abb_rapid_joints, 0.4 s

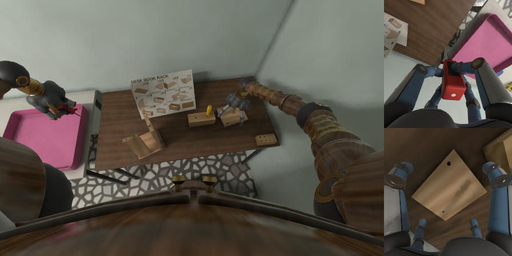R joints 39 55 -104 57 66 -61 9, 712 -288 68, -1 1 -100, 94 34 -1, 195, tips 0 -113 177, 113 0 177, 0 113 177, -114 0 177. L joints 99 84 -105 118 63 -74 21, 505 623 418, 19 17 -97, -98 8 -18, 31, tips 0 25 176, 15 -12 173, -21 -25 176, -34 13 179. Torso joints 616. Base. Camera 99 4 1078, 42 1 -91, 2 -100 0
T_ROB_R: MoveAbsJ [38.7,54.7,-104.0,57.0,65.6,-61.5,9.0], vmax, fine, tool0;
T_ROB_R: g_MoveTo 195.4;
T_ROB_R: Set_thumb [0.0,-113.4,176.7];
T_ROB_R: Set_index [113.2,-0.2,177.0];
T_ROB_R: Set_middle [-0.3,112.8,177.2];
T_ROB_R: Set_ring [-113.5,0.1,176.6];
T_ROB_L: MoveAbsJ [98.7,83.7,-104.8,118.5,63.2,-73.5,21.2], vmax, fine, tool0;
T_ROB_L: g_MoveTo 31.1;
T_ROB_L: Set_thumb [0.0,25.5,175.7];
T_ROB_L: Set_index [14.6,-11.5,172.5];
T_ROB_L: Set_middle [-21.2,-25.2,175.8];
T_ROB_L: Set_ring [-34.2,12.8,178.6];
Set_torso [615.7];
Set_base [0.0,0.0,0.0];

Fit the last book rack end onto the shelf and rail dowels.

T_ROB_R: MoveAbsJ [37.3,54.2,-103.4,54.7,65.1,-60.5,9.3], vmax, fine, tool0;
T_ROB_R: Set_thumb [0.0,-112.6,177.4];
T_ROB_R: Set_index [112.7,-0.2,176.7];
T_ROB_R: Set_middle [-0.3,112.9,177.1];
T_ROB_R: Set_ring [-113.6,0.3,177.1];
T_ROB_L: MoveAbsJ [98.7,83.8,-104.8,118.6,63.2,-73.6,21.3], vmax, fine, tool0;
T_ROB_L: g_MoveTo 15.9;
T_ROB_L: Set_thumb [5.0,-2.4,157.3];
T_ROB_L: Set_index [-12.4,-1.6,152.5];
T_ROB_L: Set_middle [-10.2,13.9,149.8];
T_ROB_L: Set_ring [21.8,5.7,133.7];
Set_base [0.2,0.2,0.0];
